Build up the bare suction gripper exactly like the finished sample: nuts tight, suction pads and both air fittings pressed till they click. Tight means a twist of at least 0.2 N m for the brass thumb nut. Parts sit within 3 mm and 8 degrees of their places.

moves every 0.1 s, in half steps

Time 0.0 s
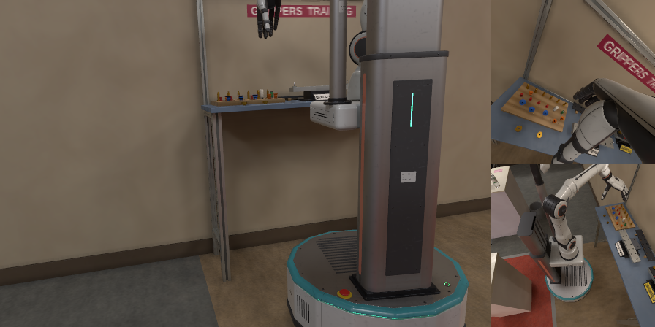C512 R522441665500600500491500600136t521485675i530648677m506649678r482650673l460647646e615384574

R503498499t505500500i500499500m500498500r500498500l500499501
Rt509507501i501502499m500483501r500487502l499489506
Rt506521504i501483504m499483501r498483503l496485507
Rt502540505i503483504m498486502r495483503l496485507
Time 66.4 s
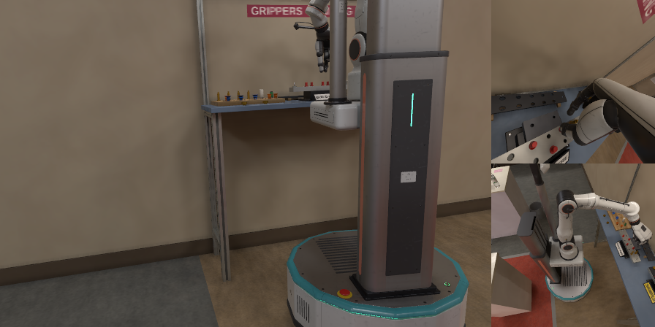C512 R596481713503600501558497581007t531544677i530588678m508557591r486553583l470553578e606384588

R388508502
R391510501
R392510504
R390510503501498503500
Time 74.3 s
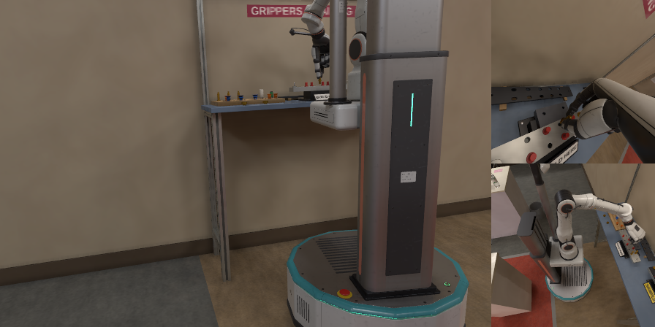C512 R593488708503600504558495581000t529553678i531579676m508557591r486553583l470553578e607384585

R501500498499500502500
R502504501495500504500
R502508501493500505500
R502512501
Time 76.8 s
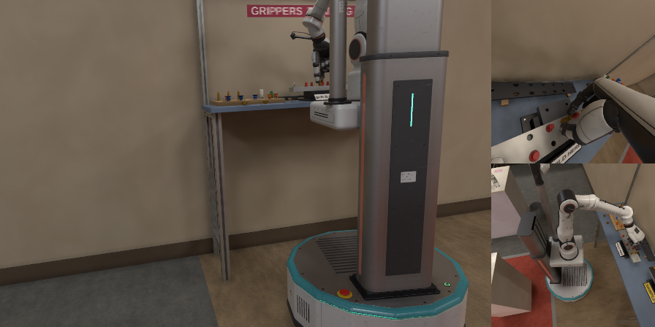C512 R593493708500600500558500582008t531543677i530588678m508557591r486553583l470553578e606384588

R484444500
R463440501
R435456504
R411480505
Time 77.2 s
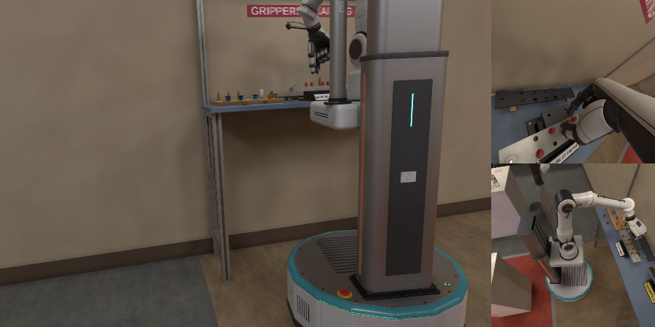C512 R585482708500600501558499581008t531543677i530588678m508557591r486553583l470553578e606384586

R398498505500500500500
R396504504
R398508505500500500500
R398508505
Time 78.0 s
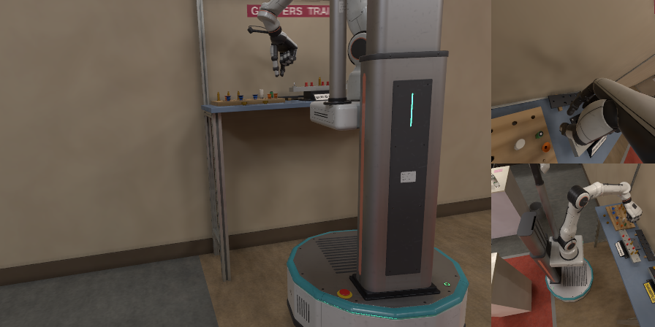C512 R541484709502600502558497581008t531543677i530588678m508557591r486553583l470553578e588389603

R401508504502500501500
R401508504
R398508505
R402508505
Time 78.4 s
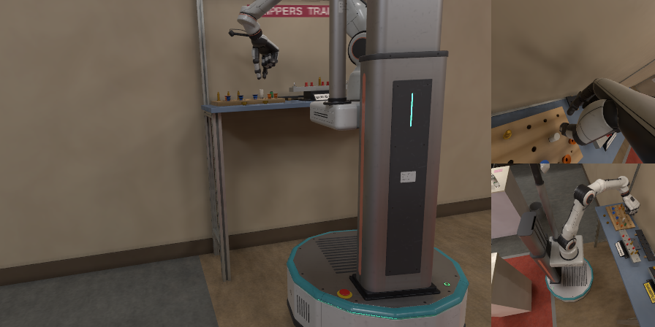C512 R518486710502600503558497581008t531543677i530588678m508557591r486553583l470553578e575396610

R401510504502500501500
R402514505
R410524504
R423532504
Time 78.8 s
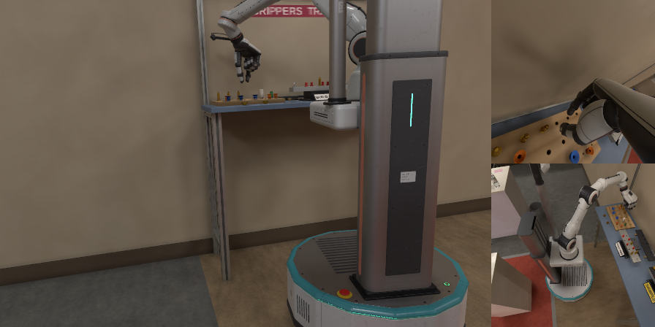C512 R497490711503600503559496581008t531543677i530588678m508557591r486553583l470553578e560408616

R453536502
R484532500
R498518499
hold
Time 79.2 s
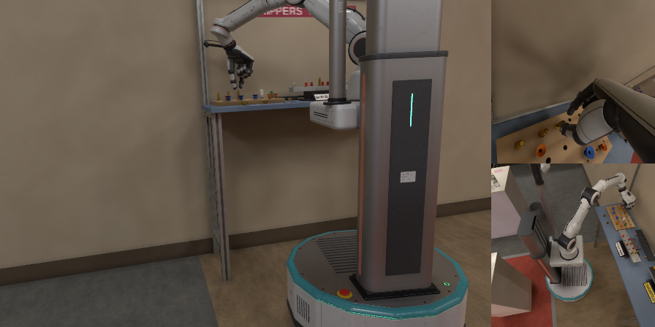C512 R490497711503600503559496581008t531543677i530588678m508557591r486553583l470553578e555414618

hold
hold
hold
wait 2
R504496497
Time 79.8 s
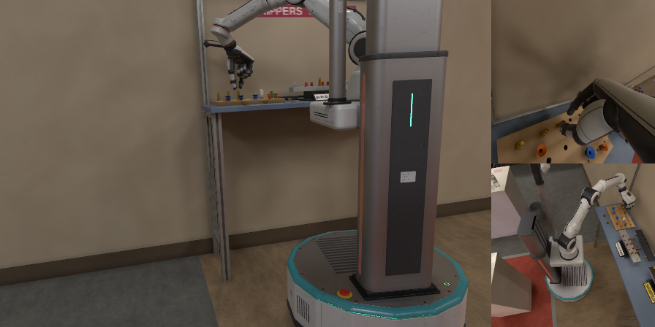C512 R490497711502600503559496581008t531543677i530588678m508557591r486553583l470553578e555414618

hold
hold
hold
R502510496
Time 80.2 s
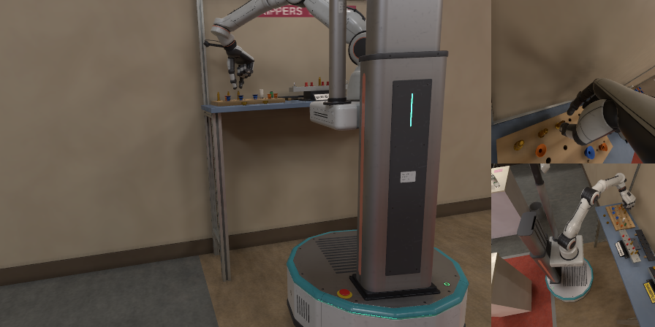C512 R490497711502600503559496581008t531543677i530588678m508557591r486553583l470553578e556413618

R502522496501498498500
R502530496
R503532499
R503528499
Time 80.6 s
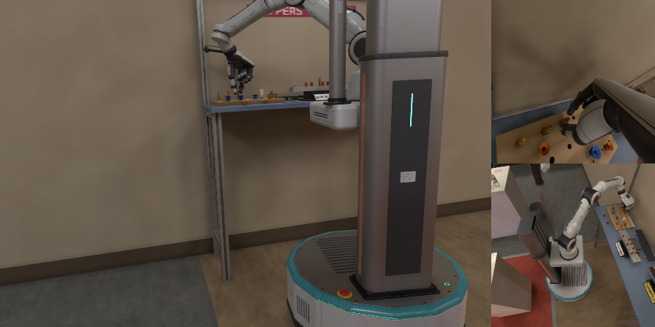C512 R490504711503600504558495582008t531543677i530588678m508557591r486553583l470553578e555415619

R503522499
R502512496
hold
hold
hold
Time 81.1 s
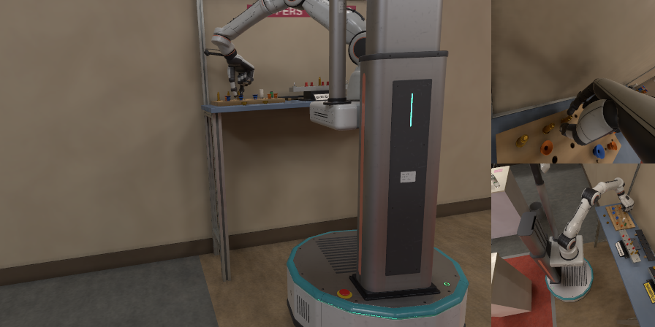C512 R490506711503600504558495582008t531543677i530588678m508557591r486553583l470553578e554415619

Rt499511500i500487497
hold
Ri500487496
Rt500507499i499487495
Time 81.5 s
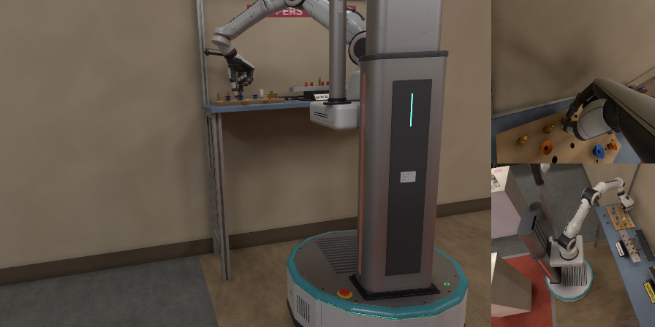C512 R490506711503600504558495582000t530550678i531579676m508557591r486553583l470553578e554415619

Rt500511498i499485494
Rt500516496i498485493
Rt501521494i498485493
Rt502524492
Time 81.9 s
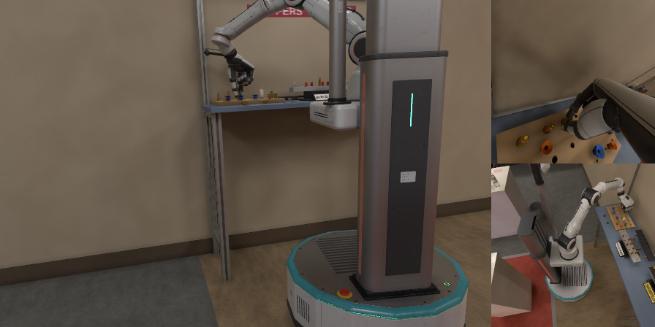C512 R490506711503600504558496582000t529550679i529576675m508557591r486553583l470553578e554415619

Rt504524492
hold
hold
R503478499
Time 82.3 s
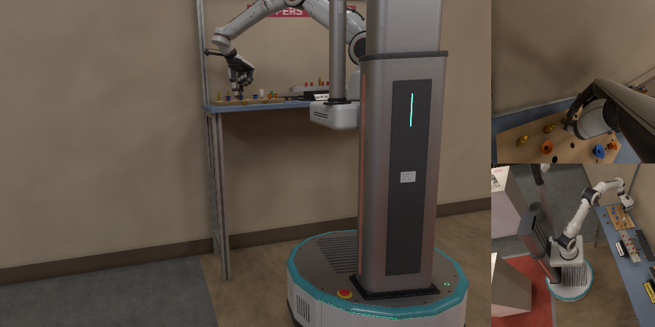C512 R490506711503600503558496582000t530551678i529578676m508557591r486553583l470553578e554415619

R507460499
R527440496
R554436492500498500500
R577444491
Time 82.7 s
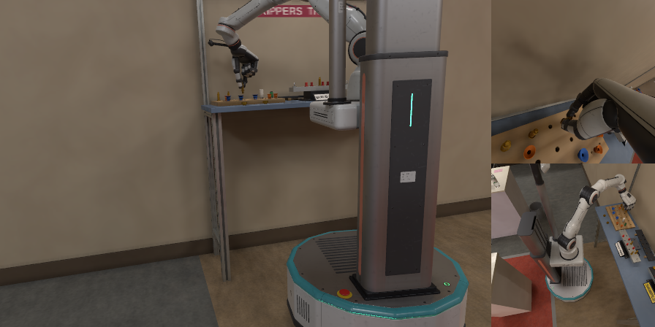C512 R498494710502600504557495582000t530551678i529578676m508557591r486553583l470553578e560409616

R596458490500496500500
R604472487500496500500
R606476488500496500500
R604480487
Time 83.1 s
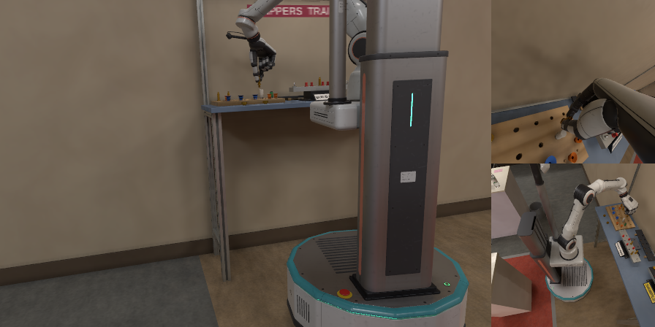C512 R520489709501600504554496584000t530551678i529578676m508557591r486553583l470553578e576396609

R604480487499496497500
R604480487499496497500
R606480488500496500500
R606480488500496500500
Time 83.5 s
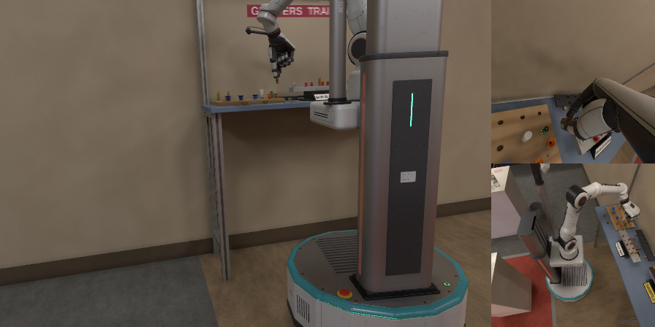C512 R543485707501600504551496586000t530551678i529578676m508557591r486553583l470553578e590388600

R603480489
R603480489501498498500
R606480488501496498500
R607480487501496498500
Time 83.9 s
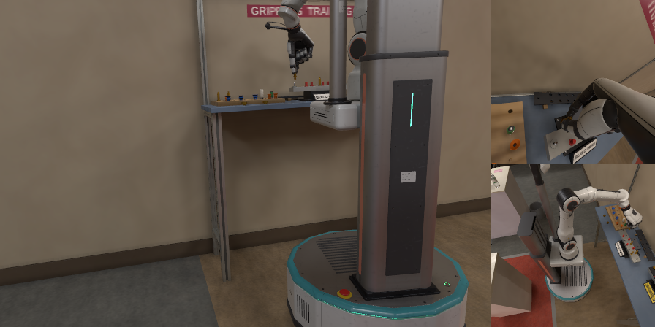C512 R565481705501600504548496587000t530551678i529578676m508557591r486553583l470553578e602384589

R606482488501496498500
R606482488499496497500
R605482490499496497500
R605486490501498498500
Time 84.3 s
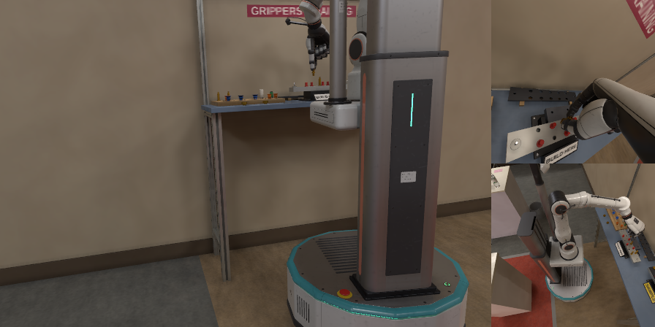C512 R588478704501600504545496589000t530551678i529578676m508557591r486553583l470553578e609383578

R603498489501498498500
R592522490501496498500
R572540493
R544546494
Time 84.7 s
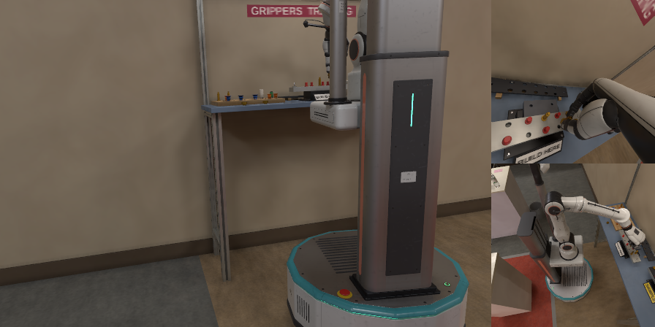C512 R605483702501600504543496590000t530551678i529578676m508557591r486553583l470553578e610384572

R517540498
R503524499
hold
hold
